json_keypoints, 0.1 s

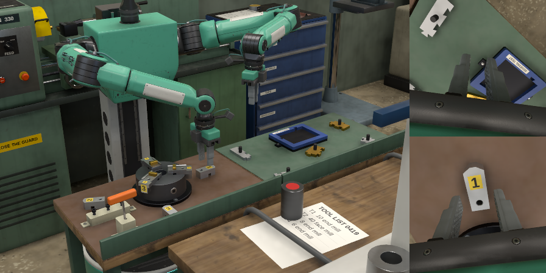R 624 34 61, 1 0 -100, 99 13 1, 41. L 501 293 183, -1 0 -100, -59 81 0, 20. Camera 2175 -732 937, -82 40 -42, 45 89 -3
{"right": {"points": [623.5, 33.4, 181.1, 594.1, 29.8, 60.9, 654.3, 37.6, 61.2]}, "left": {"points": [501.5, 293.1, 303.3, 488.8, 308.9, 183.4, 512.3, 276.9, 183.3]}}

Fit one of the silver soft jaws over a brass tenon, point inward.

{"right": {"points": [623.5, 33.8, 177.6, 594.1, 30.2, 57.4, 654.2, 38.0, 57.8]}, "left": {"points": [501.7, 293.6, 303.1, 489.1, 309.3, 183.2, 512.5, 277.3, 183.1]}}
